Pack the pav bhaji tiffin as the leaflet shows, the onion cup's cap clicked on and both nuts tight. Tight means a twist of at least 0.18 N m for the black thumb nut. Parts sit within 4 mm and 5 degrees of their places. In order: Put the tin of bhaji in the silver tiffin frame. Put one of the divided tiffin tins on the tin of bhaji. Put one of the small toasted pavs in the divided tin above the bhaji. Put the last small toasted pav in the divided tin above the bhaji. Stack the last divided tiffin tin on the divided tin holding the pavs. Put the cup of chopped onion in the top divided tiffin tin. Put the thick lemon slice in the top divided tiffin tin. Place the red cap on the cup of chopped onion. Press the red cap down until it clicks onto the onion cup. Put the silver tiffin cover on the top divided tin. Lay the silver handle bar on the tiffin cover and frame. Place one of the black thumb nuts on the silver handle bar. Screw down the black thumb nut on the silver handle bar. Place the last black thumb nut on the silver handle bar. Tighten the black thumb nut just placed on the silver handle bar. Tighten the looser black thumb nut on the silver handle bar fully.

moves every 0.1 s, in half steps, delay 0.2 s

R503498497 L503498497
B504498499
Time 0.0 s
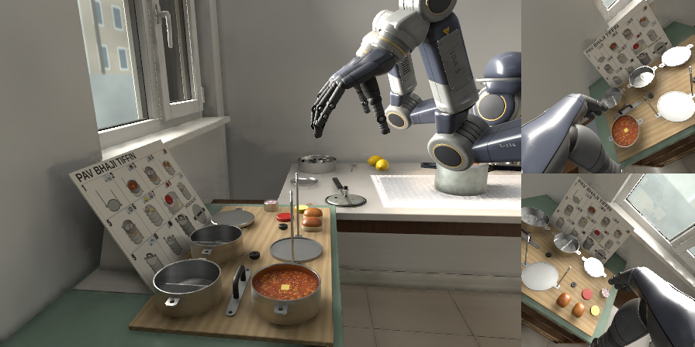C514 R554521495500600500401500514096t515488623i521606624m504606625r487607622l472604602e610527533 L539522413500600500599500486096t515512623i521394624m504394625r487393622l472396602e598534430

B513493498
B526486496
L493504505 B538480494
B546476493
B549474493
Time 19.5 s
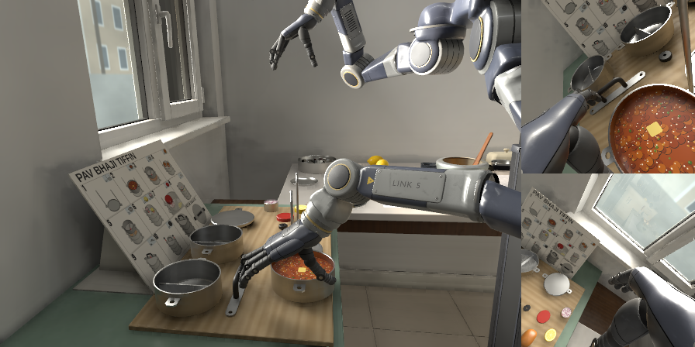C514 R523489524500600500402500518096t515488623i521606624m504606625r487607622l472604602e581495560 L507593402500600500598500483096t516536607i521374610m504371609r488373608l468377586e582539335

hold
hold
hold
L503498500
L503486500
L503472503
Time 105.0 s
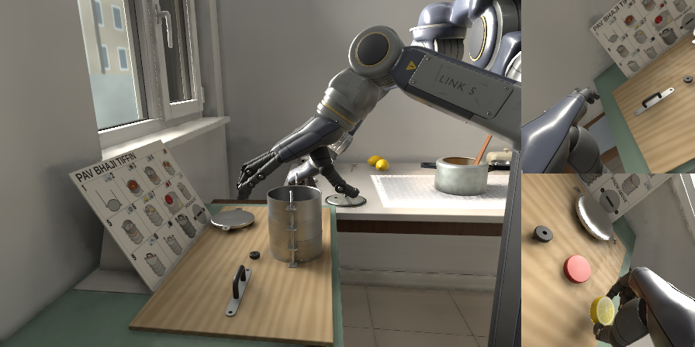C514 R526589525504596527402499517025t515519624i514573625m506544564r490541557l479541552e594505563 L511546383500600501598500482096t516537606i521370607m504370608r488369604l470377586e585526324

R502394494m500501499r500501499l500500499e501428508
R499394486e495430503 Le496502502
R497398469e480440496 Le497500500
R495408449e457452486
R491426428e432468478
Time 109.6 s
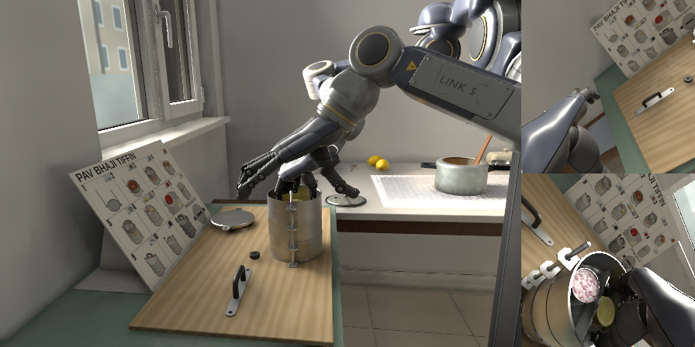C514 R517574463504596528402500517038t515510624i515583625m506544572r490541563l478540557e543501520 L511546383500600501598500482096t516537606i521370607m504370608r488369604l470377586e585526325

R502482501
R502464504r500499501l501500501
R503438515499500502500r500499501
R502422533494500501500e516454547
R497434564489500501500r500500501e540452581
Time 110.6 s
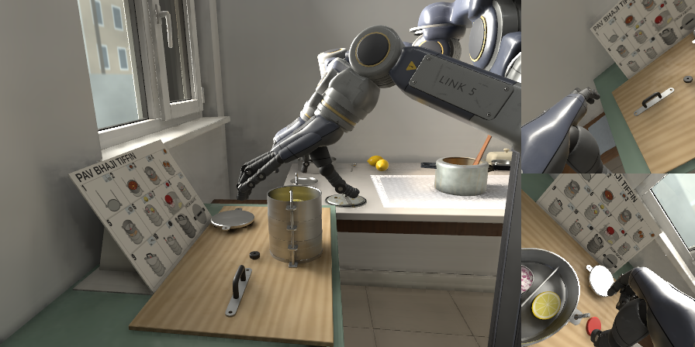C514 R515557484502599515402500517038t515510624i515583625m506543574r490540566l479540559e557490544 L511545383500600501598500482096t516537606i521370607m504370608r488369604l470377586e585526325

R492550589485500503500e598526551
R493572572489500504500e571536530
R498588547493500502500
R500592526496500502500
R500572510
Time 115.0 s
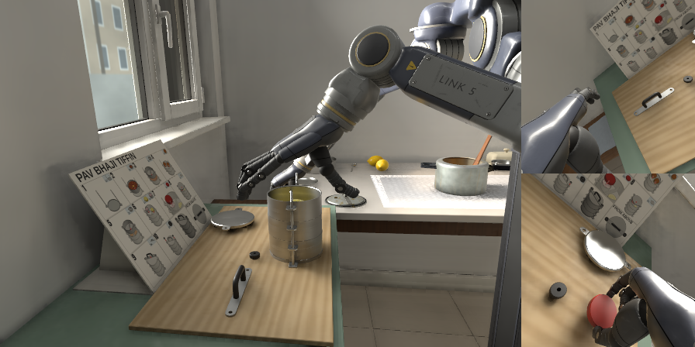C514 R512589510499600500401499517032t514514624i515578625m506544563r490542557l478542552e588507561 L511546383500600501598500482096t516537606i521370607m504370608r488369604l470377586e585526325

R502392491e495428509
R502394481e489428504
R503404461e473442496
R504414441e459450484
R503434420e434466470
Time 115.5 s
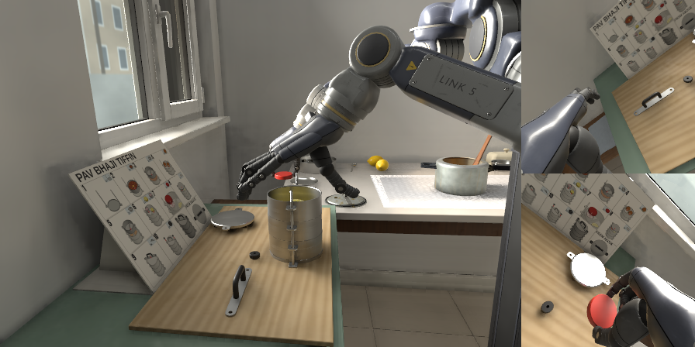C514 R512561507499600500401499517032t514514624i515578625m506545563r490542557l478542552e586488563 L511546383500600501598500482096t516537606i521370607m504370608r488369604l470377586e585526324

R505454406e417484456
R504474397e409496447
R502488393e403504432
R504496390e405512420
R506498391e413514414
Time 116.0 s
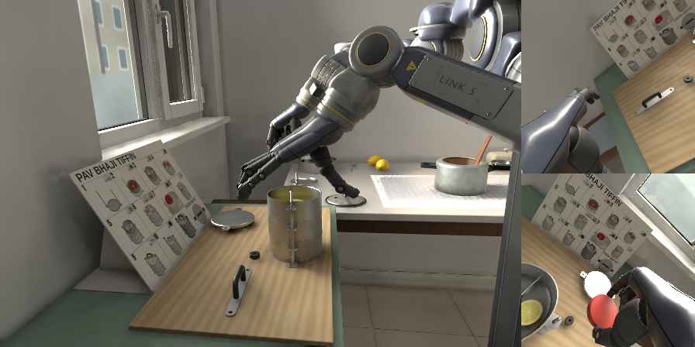C514 R513548483500600500401500517032t514514624i515578625m506545563r490542557l478542552e564484550 L511546383500600501598500482096t516537606i521370607m504370608r488369604l470377586e585526325

R506502391e420512402
R505510396e432514400
R505536414e449528414 Le496500502
R503558436e467540432
R502558466e483532460
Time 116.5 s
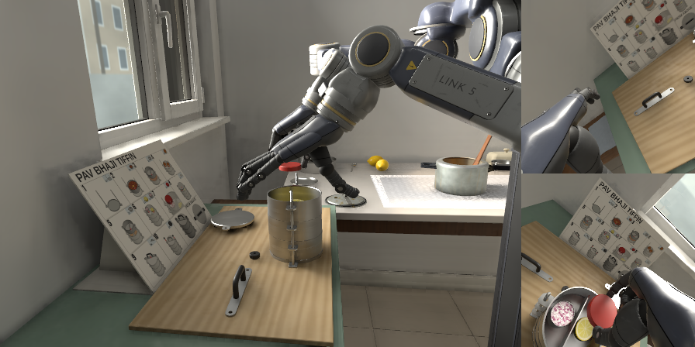C514 R514549454500600501401500517032t515514624i515578625m506545563r490542557l478542552e544488525 L511546383500600501598500482096t516537606i521370607m504370608r488369604l470377586e585526325

R503544490
R503522503
hold
hold
hold
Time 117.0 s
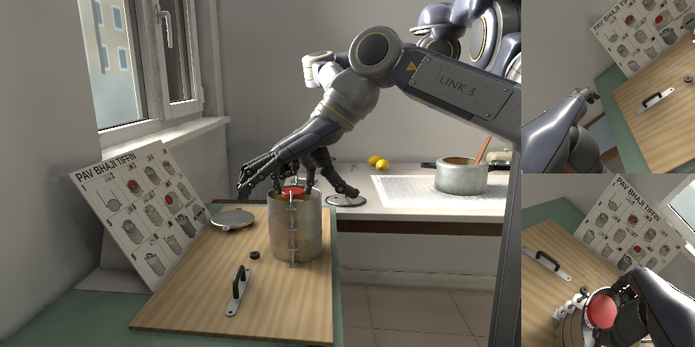C514 R514561448500600501401500517032t514514624i515578625m506545563r490542557l478542552e542494520 L511546383500600501598500482096t516537606i521370607m504370608r488369604l470377586e585526325

R502510501t502524496i503477495r500501500
R502522504t503532493i504469492
R503528505t503532492i504469491r500501499
R503528505t503533492i504467491
R505524504l500500499
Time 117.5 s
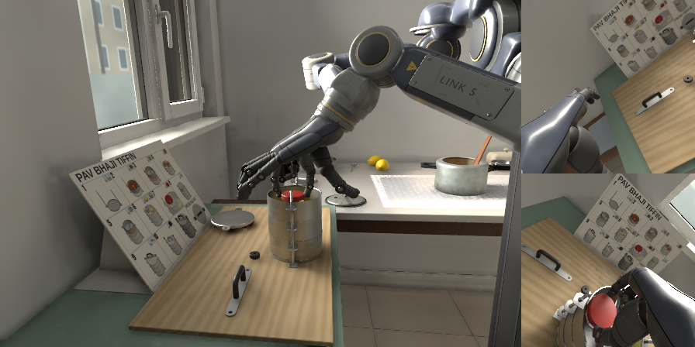C514 R514563448500600500401500517031t515515624i515577625m506545563r490543557l478542552e542495520 L511546383500600501598500482096t516537606i521370607m504370608r488369604l470377586e585526325

R505524504
R500516503
R502516501
R503520503e499506494
R503524503e498502493
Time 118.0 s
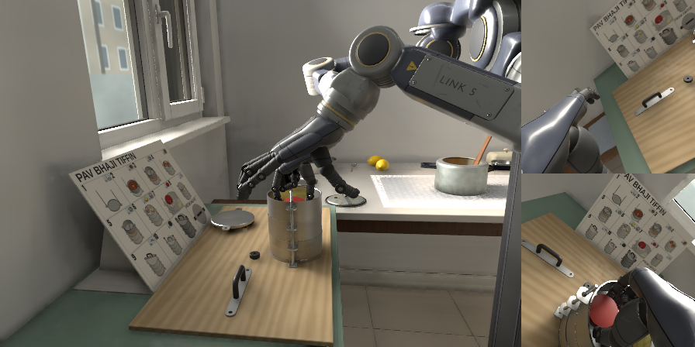C514 R514568448499600500401499517030t514515625i514576625m506545563r490543556l478542551e543499520 L511546383500600501598500482096t516537606i521370607m504370608r488369604l470377586e585526325

Re499508494
R502518501500500500500
Rt504533490i505469490
hold
Rt503526494i504476494
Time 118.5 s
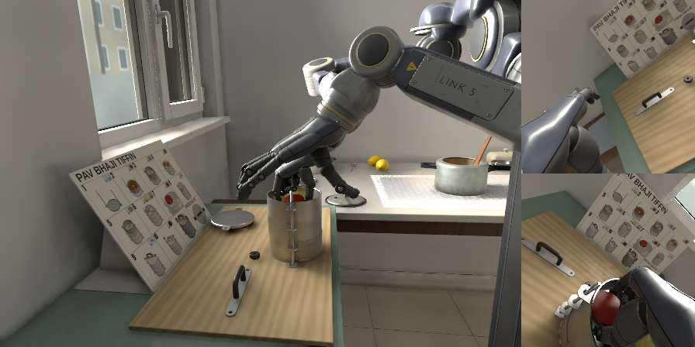C514 R514570448499600500401499517026t514517624i514573625m506545563r490543556l478542551e543499520 L511546383500600501598500482096t516537606i521370607m504370608r488369604l470377586e585526325

R502504501t501509499i502492499
R503500503t500499500i500501500
Rt500498500i500502500
Rt500497500i500503500
R503500500t500497500i500503500
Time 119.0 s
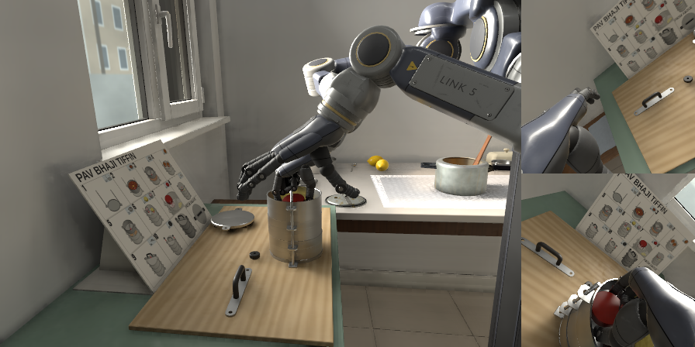C514 R514570449499600500401499517029t514515624i514575625m506545563r490543556l478542551e543499520 L511546383500600501598500482096t516537606i521370607m504370608r488369604l470377586e585526325

Rt501495500i500506500m500499505r500498504l501498504
Rt501498500m500500506r500499504l500499503
Rm500500506r500498507l501498506
Rm500500506r500500504l500499503
Rm500499505r500500503l500500503
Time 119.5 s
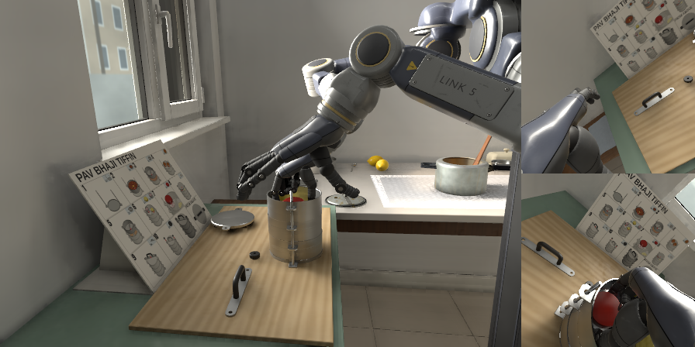C514 R514571448499600500401499517036t514511624i514581625m506544567r490542559l478540553e543499520 L511546383500600501598500482096t516537606i521370607m504370608r488369604l470377586e585526325

Rr500500502l500500502
Rr500500502l501499502
R503498503l501499502
Rr500500501
Rr500499501
R503500503
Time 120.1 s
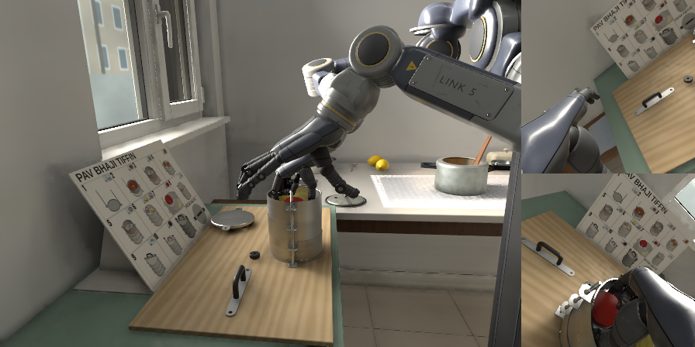C514 R514571449499600500401499517036t515511624i514582625m506543574r490540566l479539559e543499520 L511546383500600501598500482096t516537606i521370607m504370608r488369604l470377586e585526325

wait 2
R501494498
R501490496
R501488496
R503490497
R503492497t501500500
R503496500
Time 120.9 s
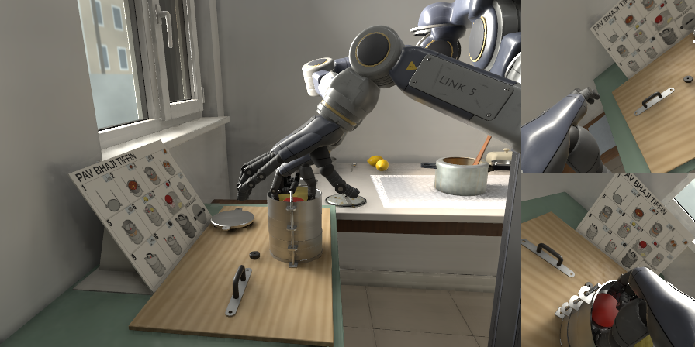C514 R514569448499600500401499517036t514511624i514582625m506543574r490540566l479539559e542499519 L511546383500600501598500482096t516537606i521370607m504370608r488369604l470377586e585526325

hold
hold
Rt500505500i501495500
hold
Rt500505500i501495500
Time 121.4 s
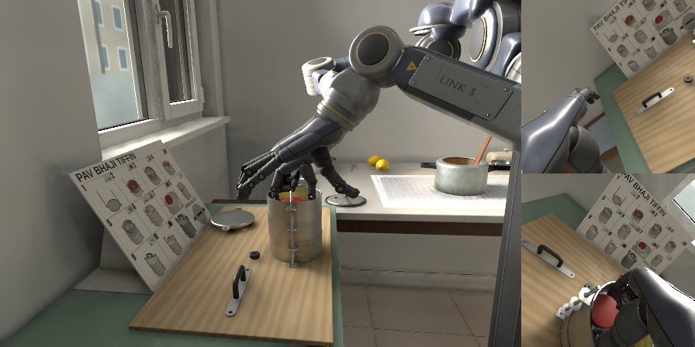C514 R514568447499600500401499517036t515512624i514582625m506543574r490540566l479539559e542498519 L511546383500600501598500482096t516537606i521370607m504370608r488369604l470377586e585526325

Rt500503500i500497500
Rt500507499i500493499m500500498r500500498l500501498
Rt501512499i501488499m500500497r500500497l501500497
Rt501511499m500500497r500500497l501500497
Rt501512499i501488499m500500497r500500497l501501497
Rm500500497r500500497l501501498
Rm500500497r500500497l500500498
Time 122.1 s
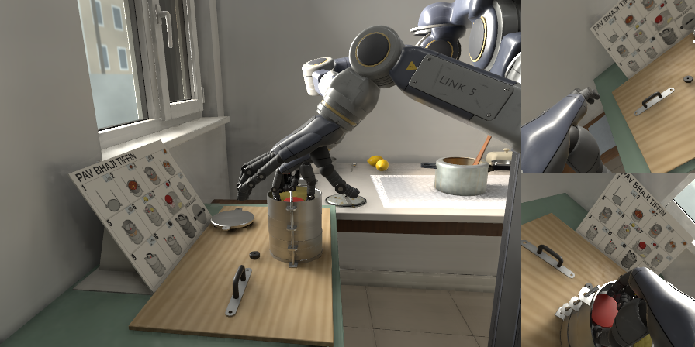C514 R514568447499600500401499517031t515514624i515578625m506543571r490540563l479539556e542498519 L511546383500600501598500482096t516537606i521370607m504370608r488369604l470377586e585526325

Rm500500497r500500497l500500498
R502494501498502499500
R502486501m500500497r500501498l500501498
R502480504493500502500
R504480508484498507500e515494535
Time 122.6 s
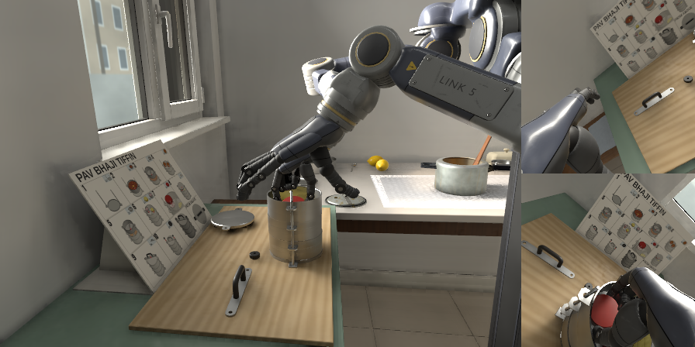C514 R514567447500600500402500518031t515515624i515578625m506543566r490540558l479540553e542498519 L511546383500600501598500482096t516537606i521370607m504370608r488369604l470377586e585526325

R505482509481500508500m500501498r500501499l500501499
R505488509483500505500
R503492505487500503500
Rm500501500r499501499
hold
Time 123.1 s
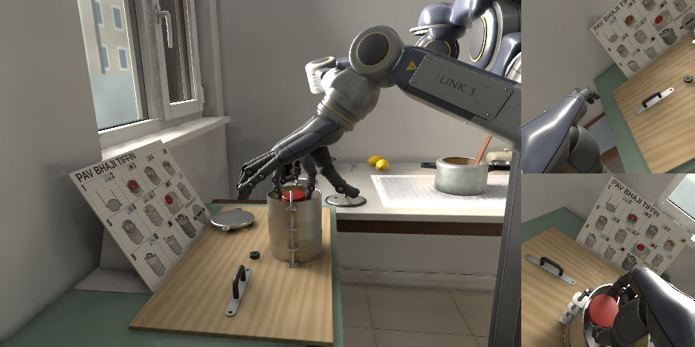C514 R514563448495599486402498518032t515515624i515578625m506544563r490542557l478541551e546498528 L511546383500600501598500482096t516537606i521370607m504370608r488369604l470377586e585526325

R503500500
hold
hold
R502508504499500502500t501514498i502486498r500501499
R503518505497500503500t501515498i502485498
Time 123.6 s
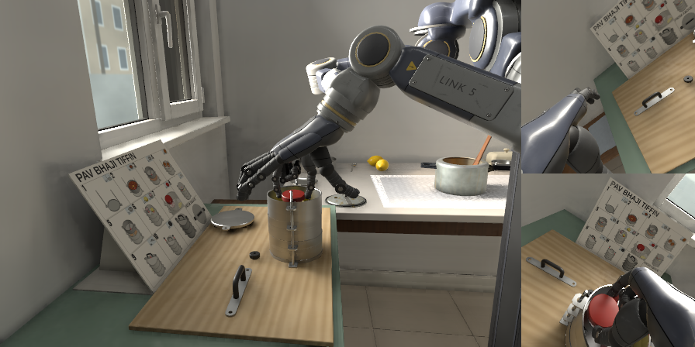C514 R514563448495599486402498518032t515515624i515578625m506545563r490542556l478541551e546498528 L511546383500600501598500482096t516537606i521370607m504370608r488369604l470377586e585526325

R503520505497500503500
R505518504
R503514503499500502500
R502510501
hold
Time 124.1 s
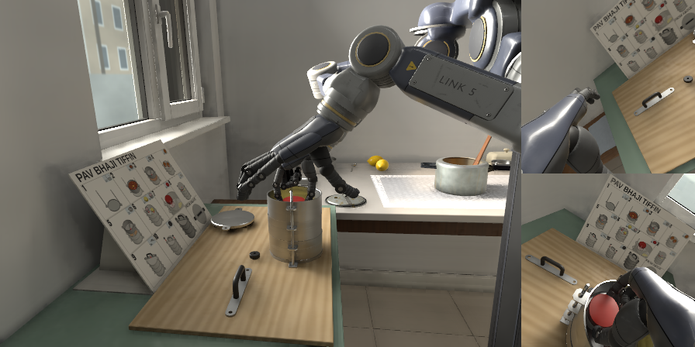C514 R515568449493598484402496518032t515515624i515578625m506545563r490543556l478541551e548502529 L511546383500600501598500482096t516537606i521370607m504370608r488369604l470377586e585526325

hold
hold
R503500503t501508499i501492499
Rt499500500i500499500
Rt500498500i500502500
Rt500497500i500503500
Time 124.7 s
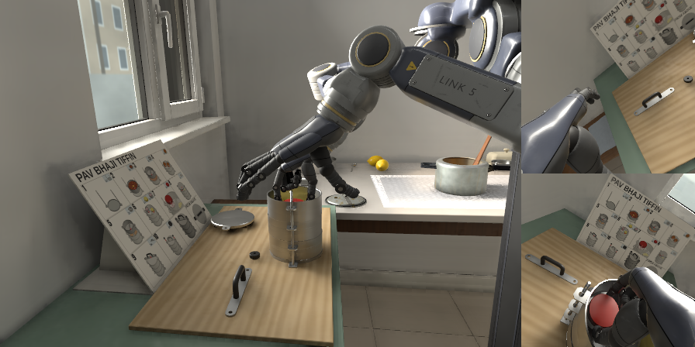C514 R515569449493598484402496518032t515515624i515578625m506545563r490543556l478541551e548503529 L511546383500600501598500482096t516537606i521370607m504370608r488369604l470377586e585526325

Rt500497500i500504500
Rt500495500i500506500m500499503r500499502l500499502
Rm500499506r501497503l500499504
Rm500498507r500498506l500499503
Rm500500506r500499503l501499505
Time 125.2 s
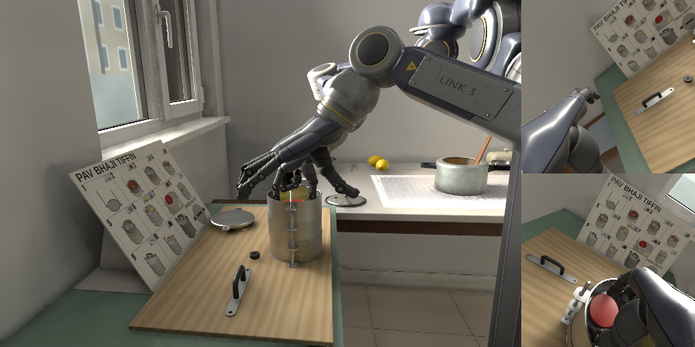C514 R515569449493598484402496518040t515509624i515585625m506544565r490542557l478541552e548503529 L511546383500600501598500482096t516537606i521370607m504370608r488369604l470377586e585526325

Rm500500505r500500502l501499504
Rr500500502l501499504
Rm500500502l500500502
R502492501r500500502e497488500
R502480501r500500502l500500501
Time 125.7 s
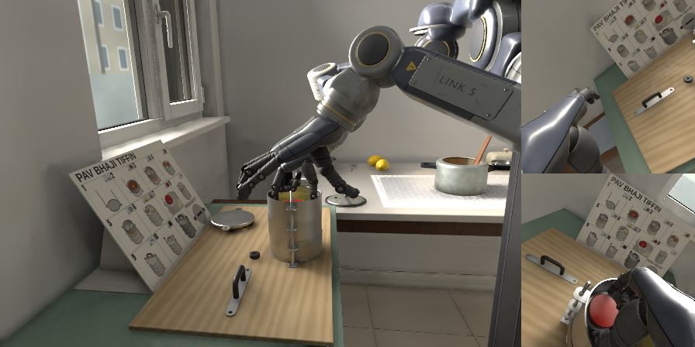C514 R515569449493598484402496518042t515508624i515586625m506543573r490540562l479539559e548503529 L511546383500600501598500482096t516537606i521370607m504370608r488369604l470377586e585526325

R503468500502500501500r500500502
R504462498505500507500r500500502
R505464497511500514500
R507466495519502521500r500500501e474478459
R507470495521504525500e472478446
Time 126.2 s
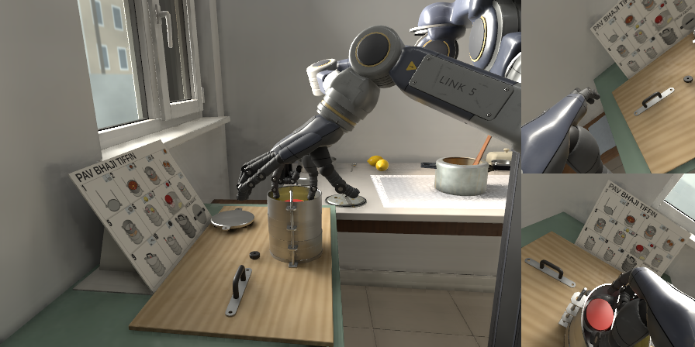C514 R515562449490599487402492517042t515507624i515586625m506544574r490540565l478539560e546498527 L511546383500600501598500482096t516537606i521370607m504370608r488369604l470377586e585526325

R507472495521504525500
R507476495518502520500
R505482497511502514500
R504490501506500508500
R503496503503500503500
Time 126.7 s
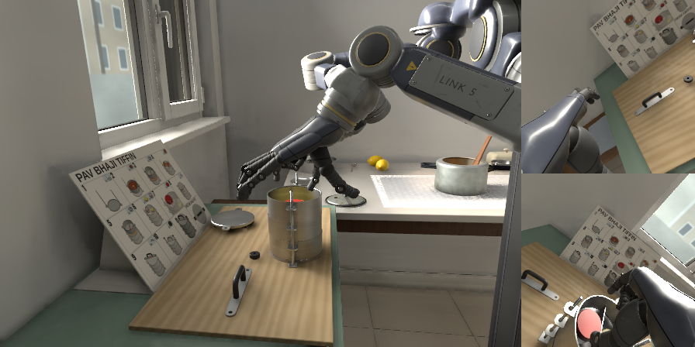C514 R515555448470595504406470516042t515507624i515586625m506544574r490540566l478539560e540494515 L511546383500600501598500482096t516537606i521370607m504370608r488369604l470377586e585526325

hold
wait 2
Rt505503501i500503500m500500501
Rt530519499i502515498m499499515r500499505l500500501
Rt551543487i505535489m497528546r498509535l499500516
Rt549564468i508545479m497581544r494551554l493522540
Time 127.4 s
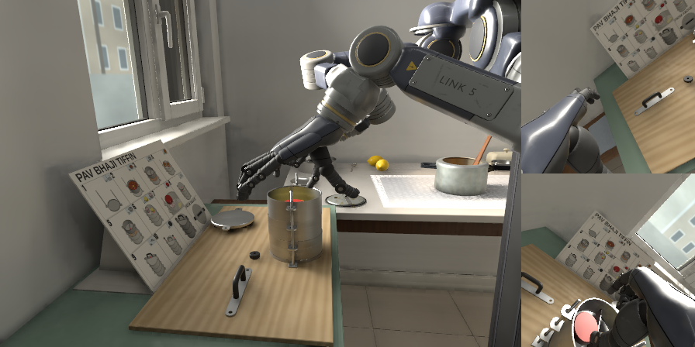C514 R515554448468595506407467516042t518509625i515588625m506543575r490540566l478539560e540494514 L511546383500600501598500482096t516537606i521370607m504370608r488369604l470377586e585526325

Rt519572455i509536478m499602513r493595531l483566535
Rt489558460i507519485m501576485r495588500l482580507
Rt485530479i504508492l485558485
Rt491508496i500500501m500506495l496519489
Rt499492507i493477518m499478513r500495503l498504497
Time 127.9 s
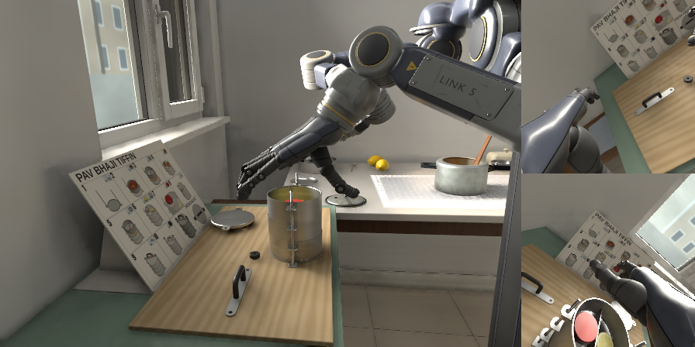C514 R515554448468595506407467516029t565598577i526639601m504645610r483632609l461609596e540494514 L511546383500600501598500482096t516537606i521370607m504370608r488369604l470377586e585526325

Rt493478514i490444528m499430515r502456516l501484511
Rt482466512i493422521m501404481r505414496l511442510
Rt469458501i497437507m503426454r506416459l519423481
Rt471465493i501460497m502468455r505452447l515442462
Ri501484496m501494479l510479465
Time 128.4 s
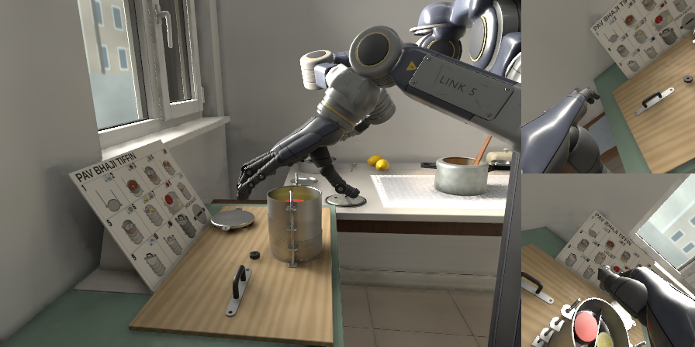C514 R515554448468595506407467516000t547575589i517574629m505559609r486567613l465578604e540494514 L511546383500600501598500482096t516537606i521370607m504370608r488369604l470377586e585526325

Rt490489496i500493498m500499494
Rt496498498i500495498m500500498r500500497l501500494
R503508503t497498498i500498500l500501496
R502522504m500500499
R503534505
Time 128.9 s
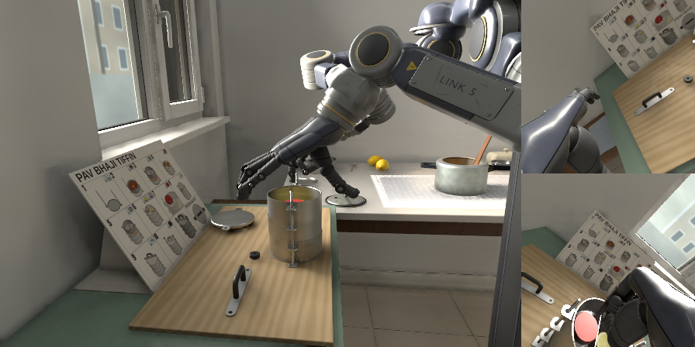C514 R515554448468595506407467516000t522546582i517547624m506544575r490540566l477538562e540495514 L511546383500600501598500482096t516537606i521370607m504370608r488369604l470377586e585526325

R503542505t500499500i500501500e501518496
R502542504e501516493
R503536503e501516496
R503528503
R503522503
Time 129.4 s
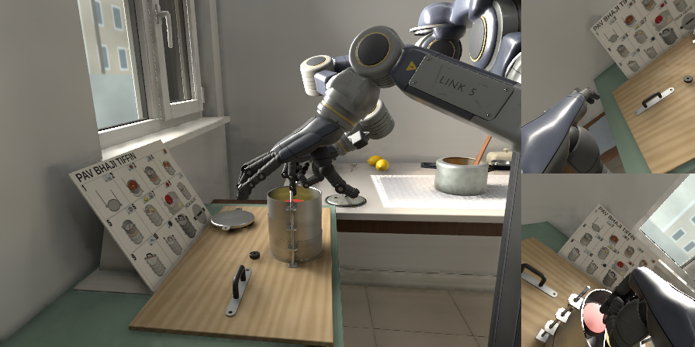C514 R515564449468595506407467516000t521544580i517548624m506544574r490540566l477539560e540499513 L511546383500600501598500482096t516537606i521370607m504370608r488369604l470377586e585526325

R502516501i499503501
R503522503
R502522504
R500524503
hold
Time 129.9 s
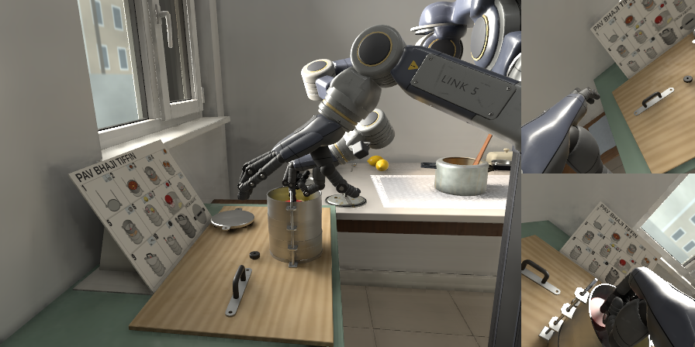C514 R515567448466594505407466516000t521544580i517549625m506544574r490540566l477539560e541501513 L512545383500600501598500482096t516537606i521370607m504370608r488369604l470377586e585526325

hold
hold
R502508504
R499490507i500501501e499486507
R485460521501500496500i500501500e503462528
R473436540499500494500i501496499e513446554
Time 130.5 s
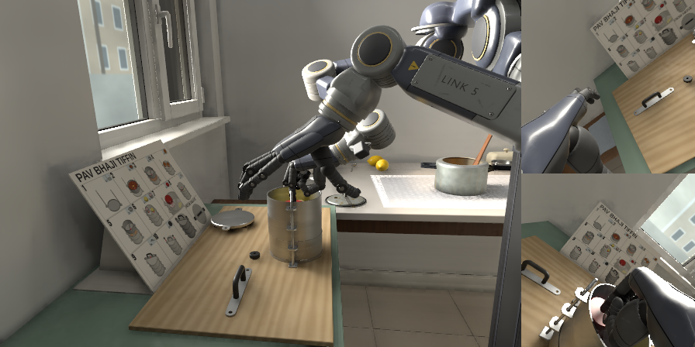C514 R516567448467594505407466516000t521544580i517550625m506544574r490540566l477539560e541501513 L511546383500600501598500482096t516537606i521370607m504370608r488369604l470377586e585526325

R461448561498500490500i500497499e527444578
R448474576497500487500e539456586
R439490584497500487500e544466585
R436496585497500487500i500501500e547470572
R436498585497500487500e544474559
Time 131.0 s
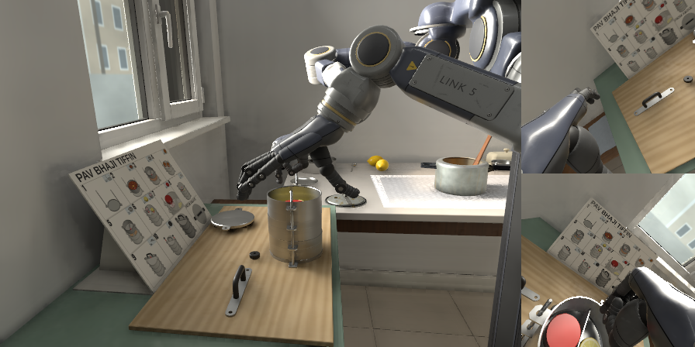C514 R505557463475597505405475517000t521544580i517547624m506544574r490540566l477539560e548488533 L511545383500600501598500482096t516537606i521370607m504370608r488369604l470377586e585526325

R436498585497500487500i500499500e541476548
R436496585497500487500i500500501e535476539
R439500584497500487500e527486527
R440512583497500487500e516496515
R444530578497500487500e506510508
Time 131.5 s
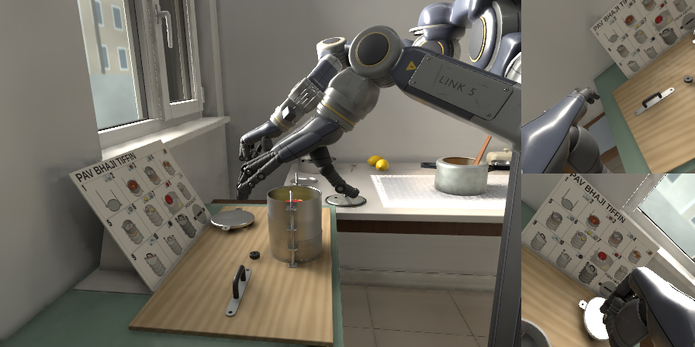C514 R487557486488599503402488517000t521544580i517548624m506544574r490540566l477539560e558482545 L511545383500600501598500482096t516537606i521370607m504370608r488369604l470377586e585526325

R451552566498500490500e497530500
R461572554498500493500e488546493
R477588535499500494500e486556486
R489588517e485556483 Le494494495
R498568506e491544485
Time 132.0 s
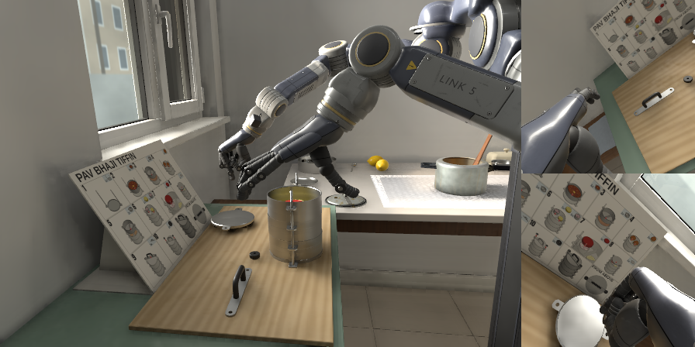C514 R474570504498600500402498517000t521544580i518547624m506544574r490540566l477539560e558490544 L511546383500600501598500482096t516537606i521370607m504370608r488369604l470377586e585526325

R502544501e493528489
R504522498e494516492
Re497506497
hold
hold
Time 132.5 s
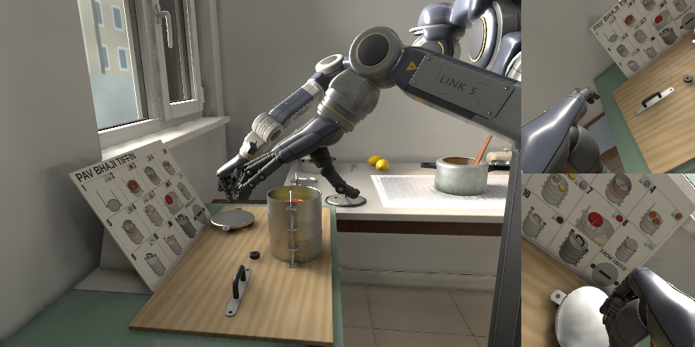C514 R473584505499600500401499517000t521544580i518547624m506544574r490540566l477539560e556497542 L511546383500600501598500482096t516537606i521370607m504370608r488369604l470377586e585526324

Ri500502501
Rt499501507i498514504m500501505r500500501
Rt497488531i497542503m499512524r500502515l501499506
Rt496461541i501566492m498546540r498525542l499506528
Rt496431524i502563481m498577528r496561546l495540544
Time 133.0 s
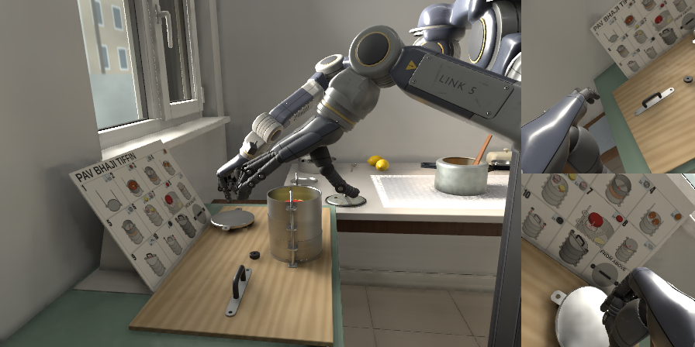C514 R473584505499600500401499517000t520544592i516563628m506546583r490540570l478539561e556496542 L511546383500600501598500482096t516537606i521370607m504370608r488369604l470377586e585526324

Rt495433498i505539482m499573507r495586519l490579523
Rt498459487i504515490r500566496l494574497
Rt499482488i503508495
Rt501492493i501505497r502509495l501512489
Rt501497496l500507493
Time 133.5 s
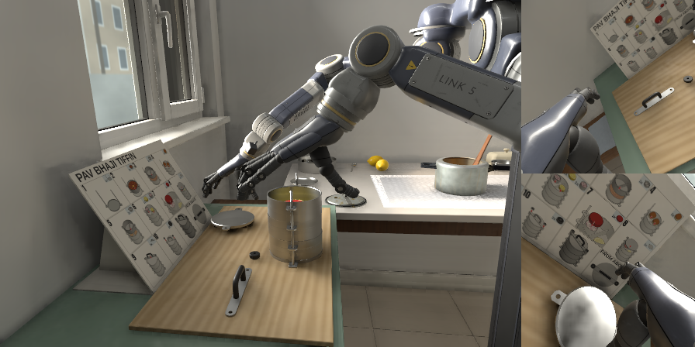C514 R473584505499600500401499517096t514467610i521627610m504629609r487628606l470618591e556496542 L511546383500600501598500482096t516537606i521370607m504370608r488369604l470377586e585526324

R502502501t500501501i500498501m500498502r500499501l500503497
R502512501
R502524501i500498501
R502540501
R502552501
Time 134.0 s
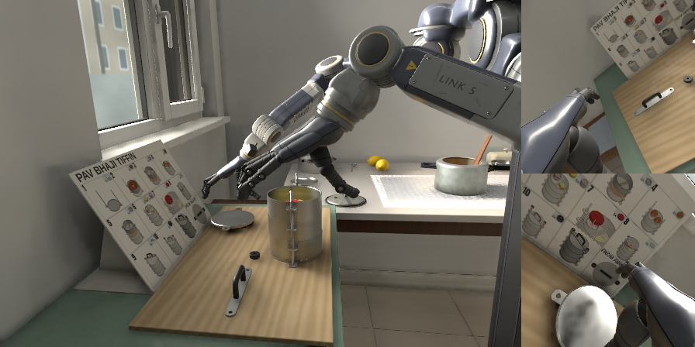C514 R473585505499600500401499517096t515465608i521628609m504628610r487629606l470623586e556497542 L511546383500600501598500482096t516537606i521370607m504370608r488369604l470377586e585526324

R502550501
R503542500e497528485
R503532500e494518485
R503524500
R502514501
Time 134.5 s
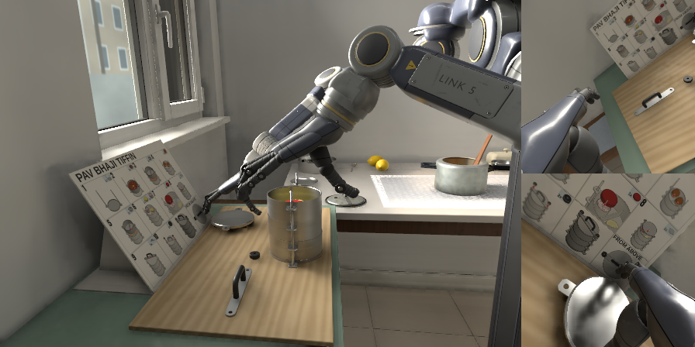C514 R473598505499600500401499517096t515466609i521627609m504628610r487629606l470623586e556506539 L511545383500600501598500482096t516537606i521370607m504370608r488369604l470377586e585525324

hold
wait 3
Rt500502502i500496503m500496503r500496504l501496504
Rt500504504i500496504m500495504r500495504l501495505
Rt500504504i500496504m500495504r500494504l501496504
Rt500504503i500496504m500495504r500494504l501498502
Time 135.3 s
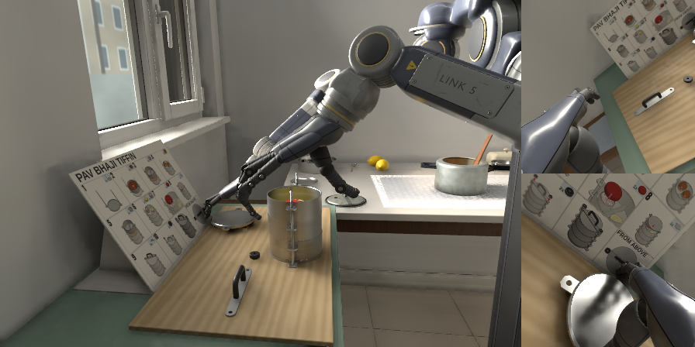C514 R472601505499600500401499517096t515467610i521625611m504626612r487627608l471621588e555508538 L511546383500600501598500482096t516537606i521370607m504370608r488369604l470377586e585525324

Rt501503502i500494505m500495504r500495504l501498502
Rt500503501i500493504m500495503r500496503l501498503
Rt500503502i500492505m500495504r500496503l500497503
Rt500499499i500497501m500495503r500495503l500496504
R504500501m501500500r500495504l500495504
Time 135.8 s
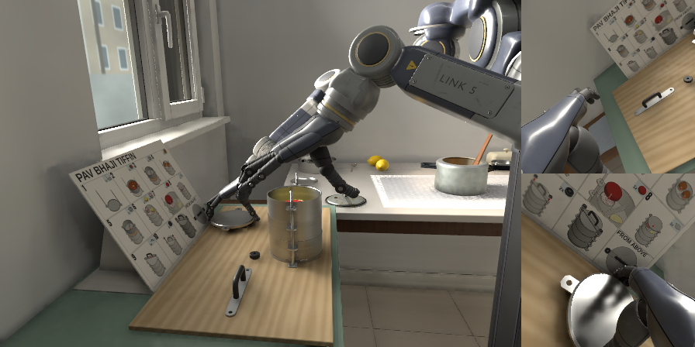C514 R472600505499600500401499517096t515471614i521619617m504619618r487619614l472617592e555508538 L511546383500600501598500482096t516537606i521370607m504370608r488369604l470377586e585525324

Rt500503501i500497501m500501499r500496503l500496503
Rt500508504i500496502m500501499r500497502
Rt500510505i500495502m500497500
Rt499506503i500493503r500497501
Rt498505502i500490504m500495501r500495502
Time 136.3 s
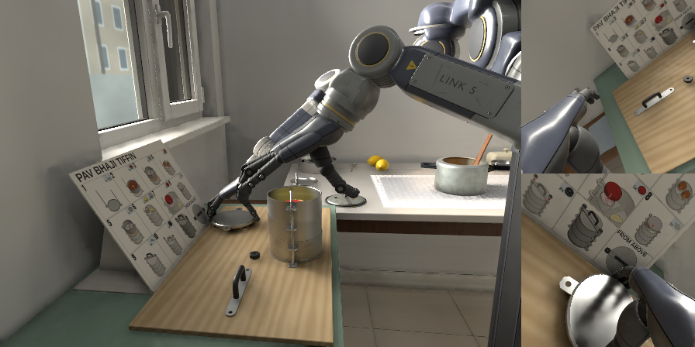C514 R473600505499600500401499517096t516473614i521617617m504618619r487613618l472610598e555508538 L511546383500600501598500482096t516537606i521370607m504370608r488369604l470377586e585525324

R500500500t497508503i500486505m500492502r501494502
hold
Rt496508503i500486506r501493502
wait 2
R502486501
R502466501
